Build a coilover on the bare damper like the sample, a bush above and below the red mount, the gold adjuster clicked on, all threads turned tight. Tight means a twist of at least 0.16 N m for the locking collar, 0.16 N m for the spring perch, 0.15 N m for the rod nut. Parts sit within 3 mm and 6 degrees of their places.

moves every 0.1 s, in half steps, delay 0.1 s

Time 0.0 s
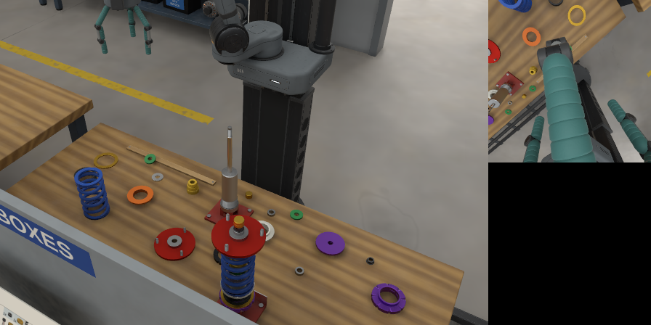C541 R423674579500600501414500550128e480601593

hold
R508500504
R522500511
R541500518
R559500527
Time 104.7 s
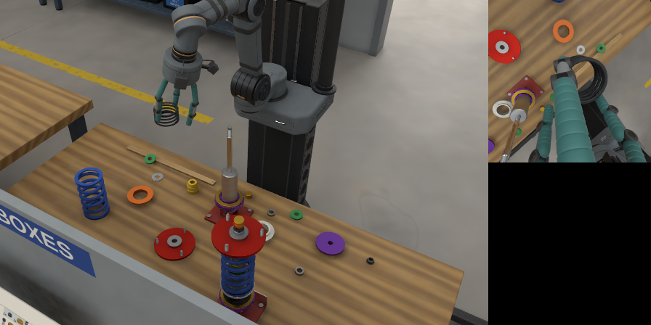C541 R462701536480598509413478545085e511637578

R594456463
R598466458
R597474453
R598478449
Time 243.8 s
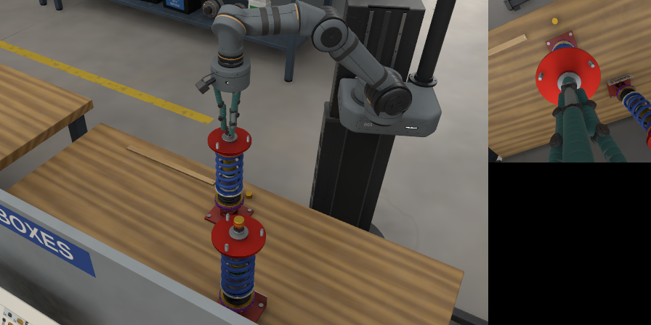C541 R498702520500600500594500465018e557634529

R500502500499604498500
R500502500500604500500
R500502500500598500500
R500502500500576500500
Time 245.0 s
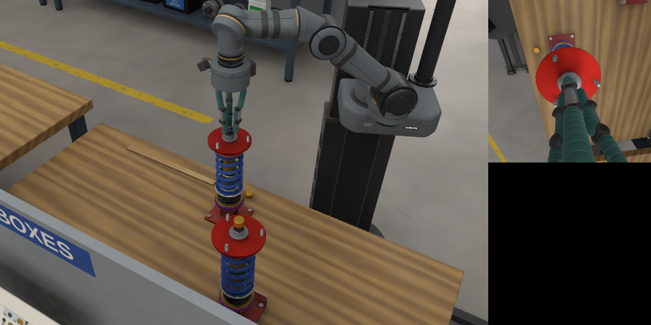C541 R498702521500600500512500401025e556638529

R500498500500496500500
R500498500500482500500
R500500500501462502500
R500500500501432502500
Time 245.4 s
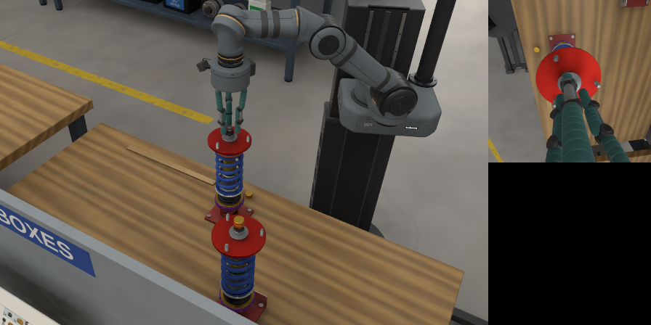C541 R498702521500600500521500402029e556637529

R500500500500408500500
R500500500500396500500
R498500501500390500500
R500500500500390500500
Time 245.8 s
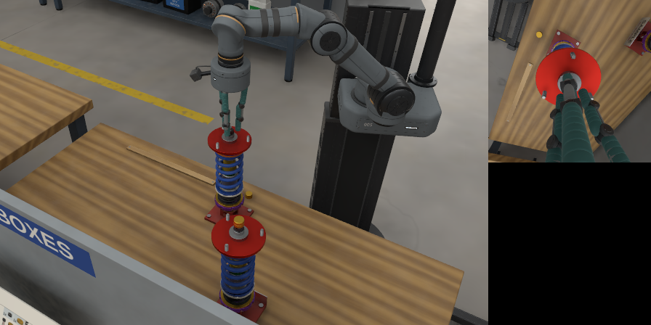C541 R498702520500600500578500438028e556634529

R500500500501390502500
R500500500501390502500
R502498499500390500500
R501500502500388500500
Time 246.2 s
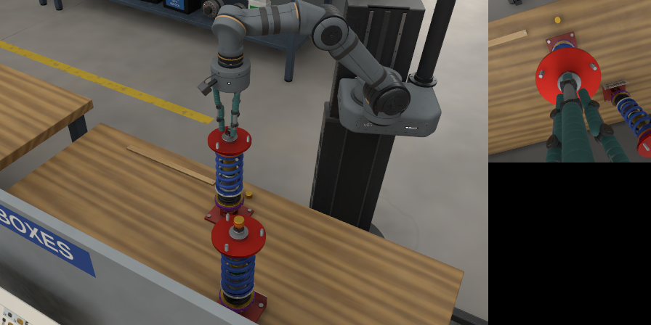C541 R498702520500600500599500516028e557631529

R500500500500390500500e498496501
R500500500500390500500
R500500500500388500500
R500500500500390500500
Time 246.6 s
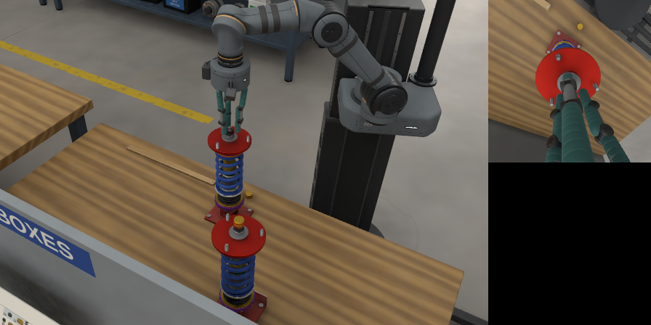C541 R498702521500600500555500583028e556629530

R498500501501390502500
R500500500501388502500
R502498499500390500500
R500500500502390499500
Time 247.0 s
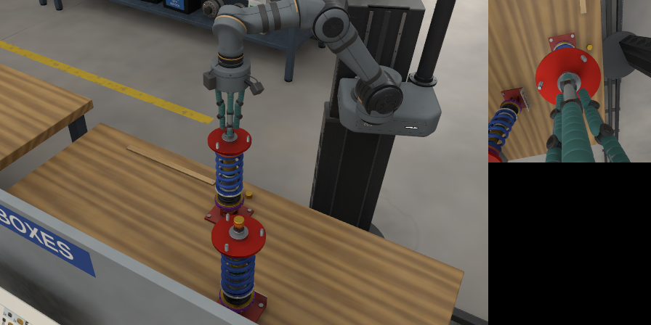C541 R498702521500600500476500597028e557626531

R498500501502388499500
R500500500500390500500
R500500500500390500500
R500500500500390500500
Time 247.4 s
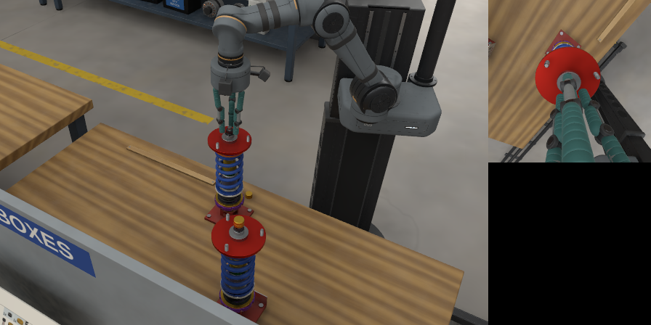C541 R498702521500600500413500548028e556624532

R500500500500388500500
R500500500500392500500e501498502
R500500500500400500485
R502500499500420500500
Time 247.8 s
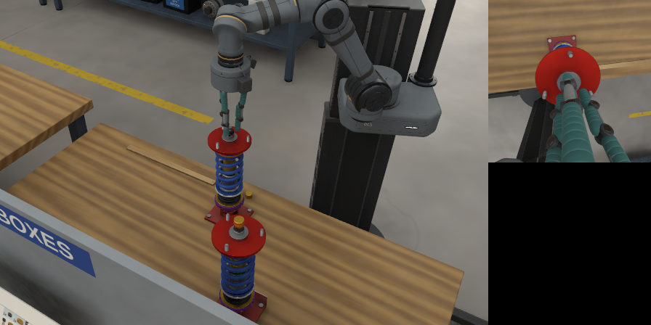C541 R498702521500600500405500470028e556623533

R500500500500446500500
R500500500500474500500
R500500500
R500500500500518500500
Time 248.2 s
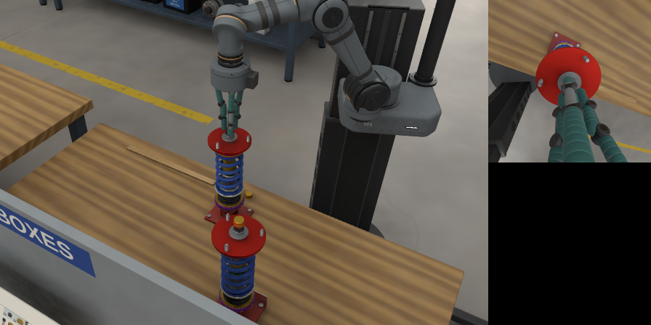C541 R498702521500600500420500440018e556622533

R500500500500540500500
R500500500500568500500
R500500500500592500500
R500500500500604500500
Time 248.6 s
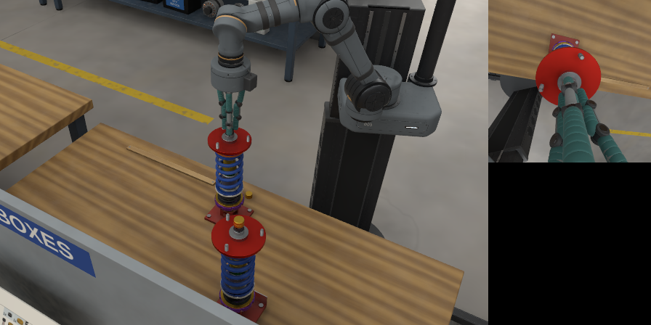C541 R498702520500600500404500473018e556623532

R500500500500610500500
R500500500499612498500
R500500500499612498500
R500500500500610500500
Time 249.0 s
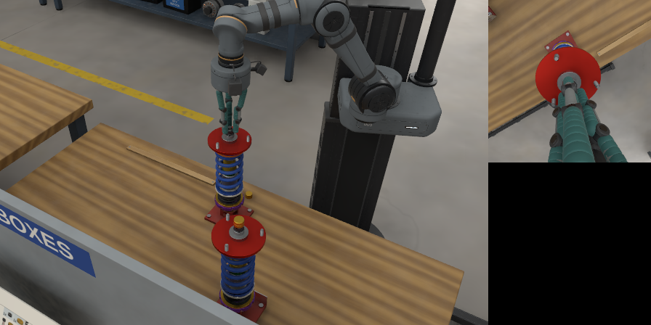C541 R498702520500600500415500552018e556625531

R500500500500610500500
R500500500498612501500e503516495
R500500500498610501500
R500500500500610500500
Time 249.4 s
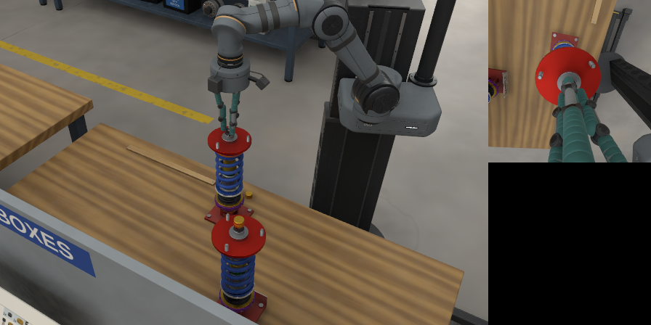C541 R498702520500600500480500598018e556628530

R500500500500610500500
R500500500500612500500
R500500500500612500500
R500500500500610500500
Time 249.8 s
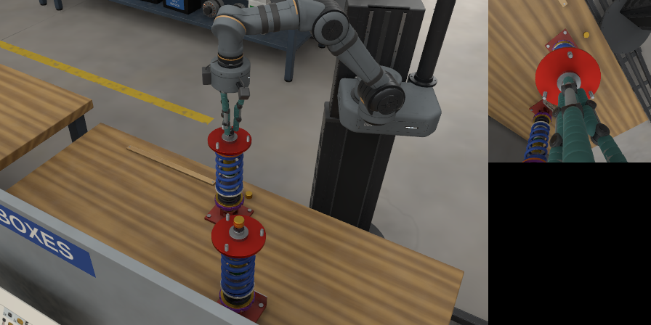C541 R498702520500600500559500581018e556630530

R500500500500610500500
R500500500500610500500
R500500500500610500500
R500500500498612501500e499518498
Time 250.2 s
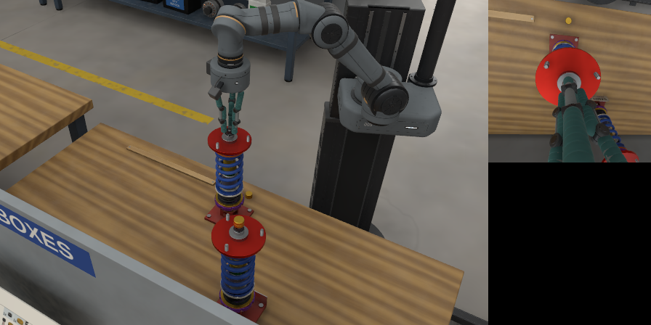C541 R498702520500600500599500512018e556632529

R500500500498610501500
R500500500500610500500
R500500500500610500500
R500500500499610498500
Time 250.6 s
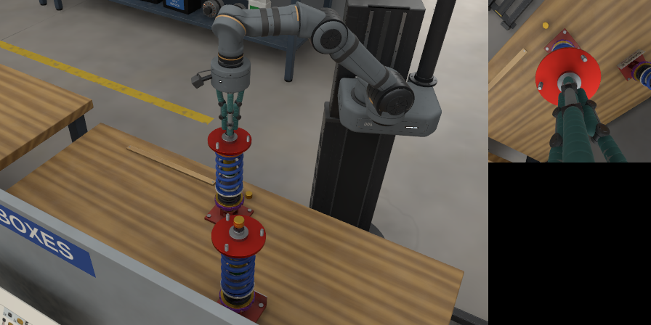C541 R498702520500600500576500435018e557635529

R500500500499602498500
R500500500500578500500
R500500500500552500500
R500500500500528500500
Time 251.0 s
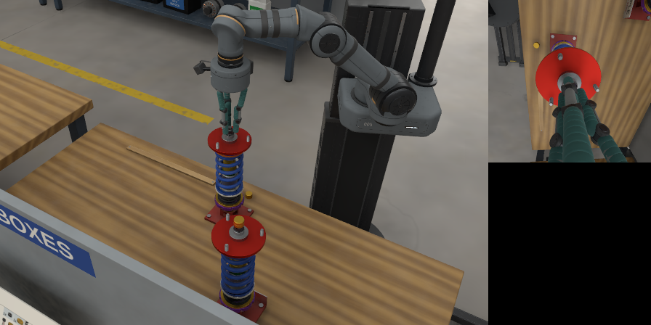C541 R498702520500600500520500402018e556637529

hold
hold
R500500500500500500510
hold
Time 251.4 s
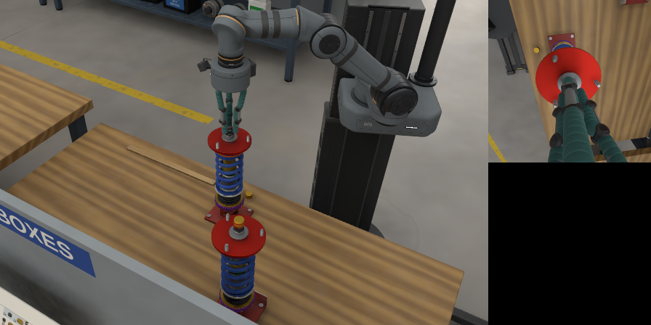C541 R498702520500600500512500401018e556637529

hold
hold
R500500500500496500500
R500500500500482500500
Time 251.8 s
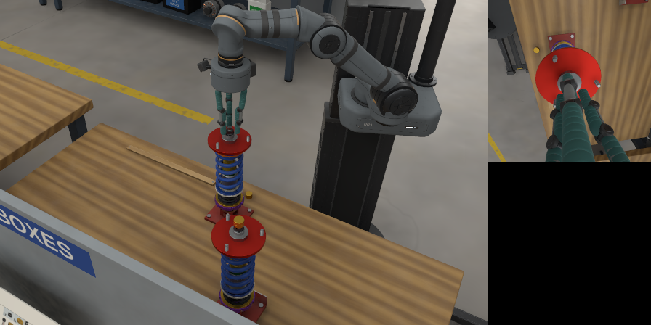C541 R498702520500600500512500401028e556637529

R500500500500462500500
R500500500500432500500
R500500500500408500500e502494501
R500500500500396500500
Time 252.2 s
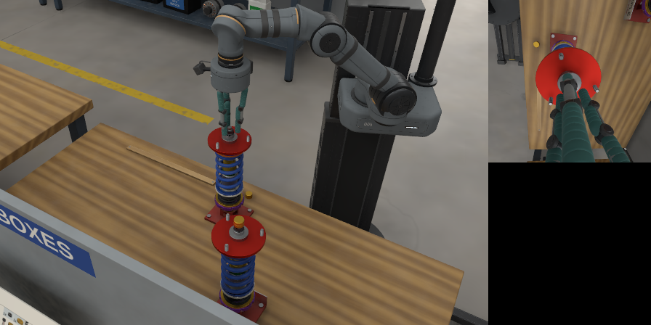C541 R498702521500600500548500412028e556636529

R500498500501392502500
R500498500501388502500
R500500500500388500500
R500500500500388500500
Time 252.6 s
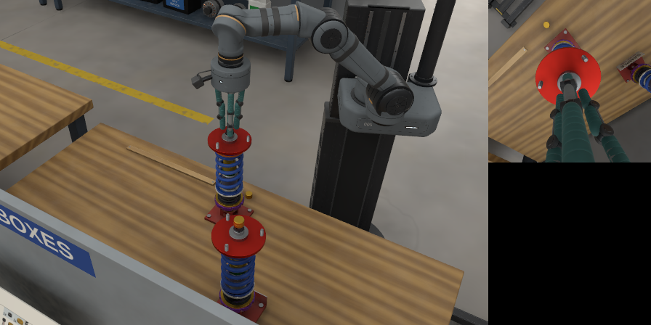C541 R498702521500600500597500475028e556633529

R500500500500390500500
R500500500501388502500
R500500500500390500500
R500500500500390500500
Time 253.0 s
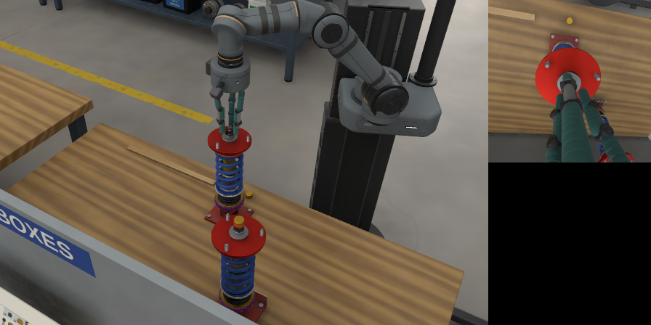C541 R498702520500600500584500554028e556630530

R498500501500388500500
R500500500500388500500e501496502
R500500500500388500500
R500500500501390502500
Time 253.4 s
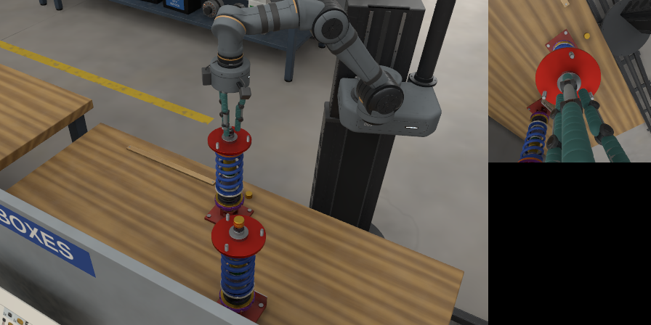C541 R498702520500600500518500598028e556628530

R500500500501390502500
R500500500502390499500
R500500500502388499500
R500500500500388500500
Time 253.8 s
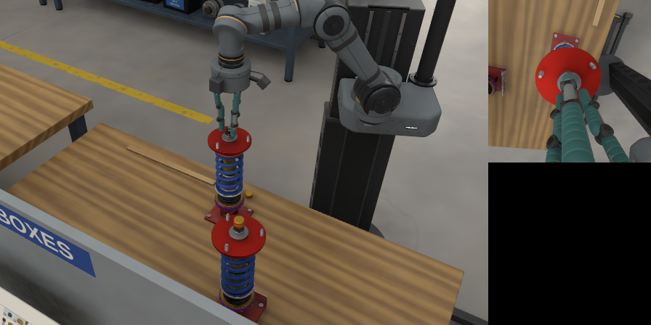C541 R498702520500600501439499580028e556625531

R500500500500390500500
R501500502500390500500
R500500500500390500500
R500500500500392500500
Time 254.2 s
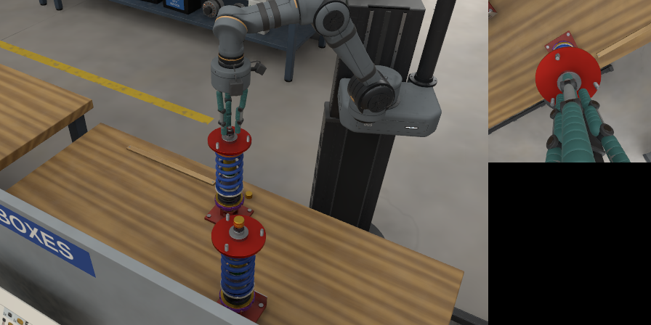C541 R498702521500600500400500509028e556623533

R500500500502398499485e498498501
R500500500500420500500
R499500498500448500500
R500500500500472500500
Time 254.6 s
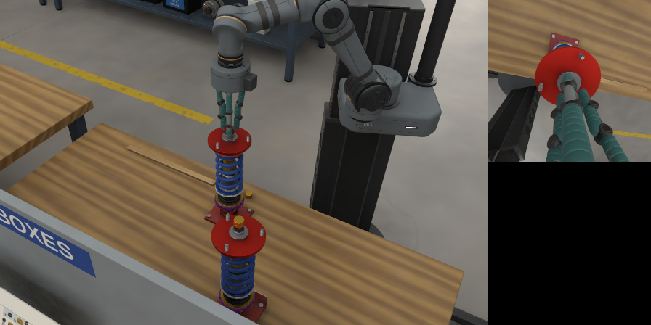C541 R498702520500600500416500446020e556622533

R500498500500494500500
R500498500500518500500
R500498500500540500500
R500498500500568500500
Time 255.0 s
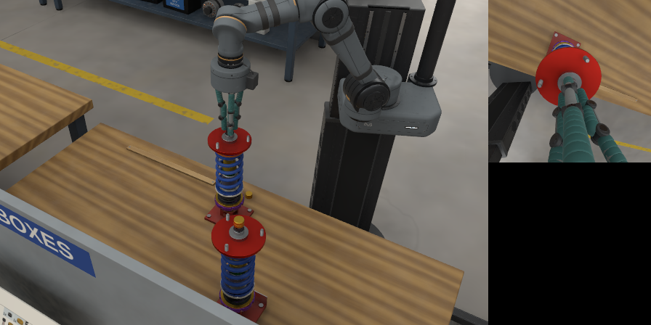C541 R498702520500600500415500447018e556623533

R500498500500592500500
R500498500500606500500
R500498500500610500500
R500498500500610500500
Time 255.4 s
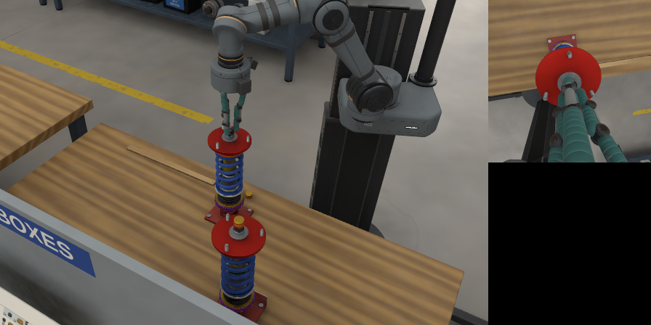C541 R498702520500600500401500513018e556624532

R500498500500610500500
R500498500498610501500
R500498500498612501500e503514495
R500498500498610501500
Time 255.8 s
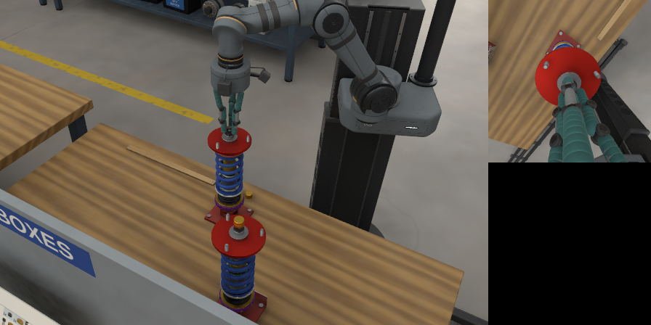C541 R498702520500600500442500582018e556626531

R500498500500612500500
R500498500500610500500
R500498500500612500500
R500498500498610501500
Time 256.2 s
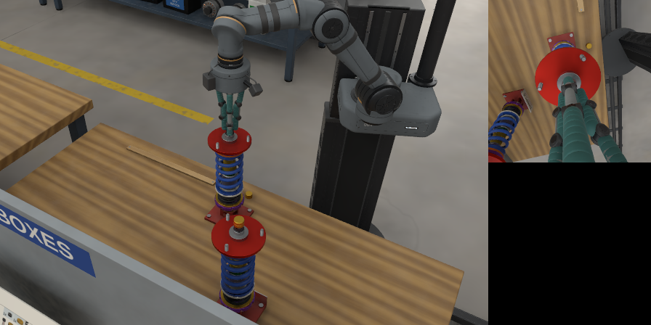C541 R498702520500600501521499598018e556628530

R500498500498610501500
R500498500500610500500
R500498500500612500500e501514496
R500498500500612500500
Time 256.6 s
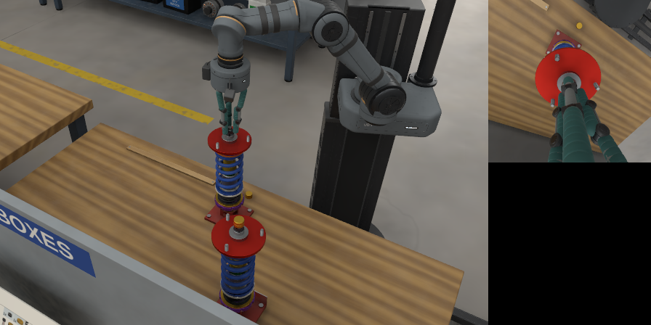C541 R498702520500600500586499551018e556631529

R500500500500610500500
R500498500498610501500
R500498500498612501500
R500498500500612500500e497518497
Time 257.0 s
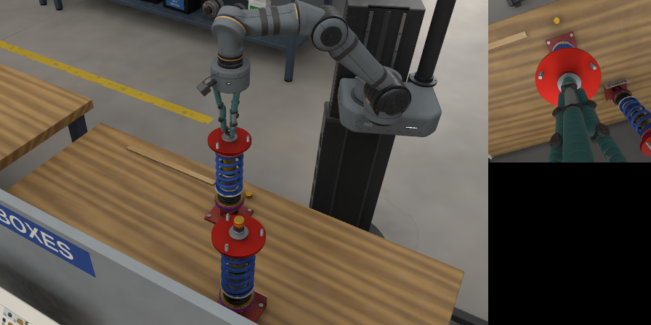C541 R498702520500600500596500471018e557633529

R500498500500610500500
R500498500500608500500
R500498500500602500500
R500498500500580500500
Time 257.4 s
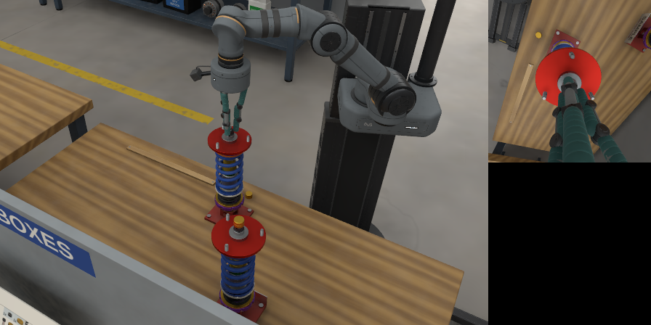C541 R498702520500600500545500411018e556637529

R500498500500554500500
R500498500500528500500
hold
hold
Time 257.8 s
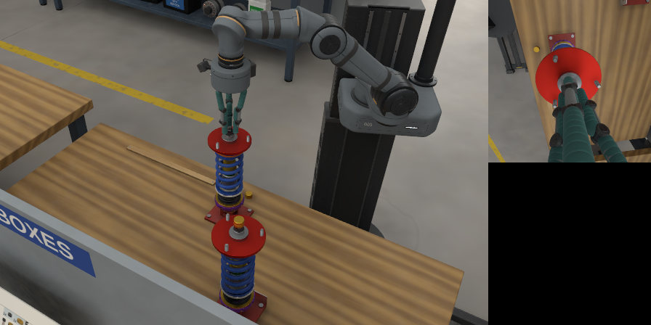C541 R498702520500600500512500401018e556638528

hold
hold
hold
R502496499
hold
hold
R502496499500500500510
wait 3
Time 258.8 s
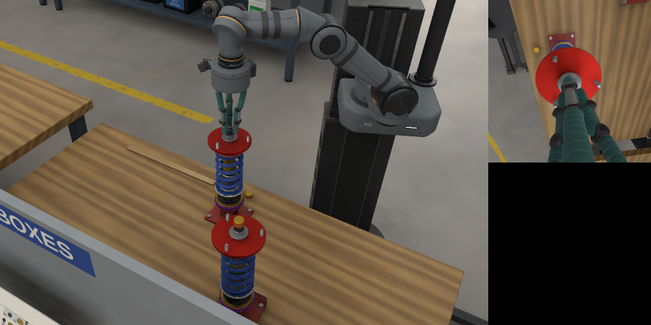C541 R498702520500600500512500401018e556637528

hold
hold
hold
hold
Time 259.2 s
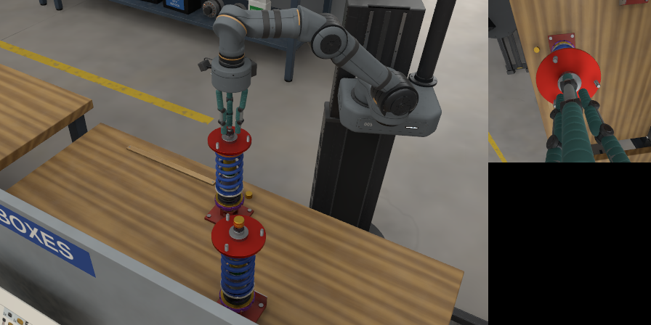C541 R498702520500600500512500401029e557637528

R498502501500490500500
R500500500500472500500
R500500500500448500500
R501500502500420500500
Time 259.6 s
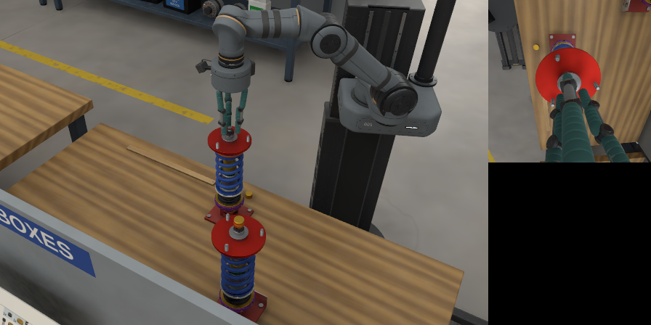C541 R498702520500600500533500405028e557636529

R501500502500400500500
R500500500500392500500
R500500500500390500500
R500500500500390500500e501492502
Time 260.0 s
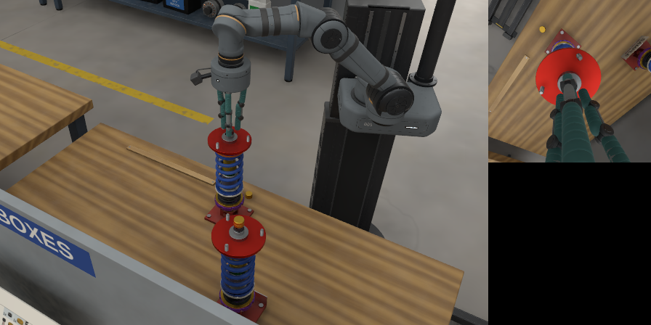C541 R498702520500600500589500455029e557633529

R500500500500388500500
R500500500500390500500
R500500500501390502500
R500500500501390502500
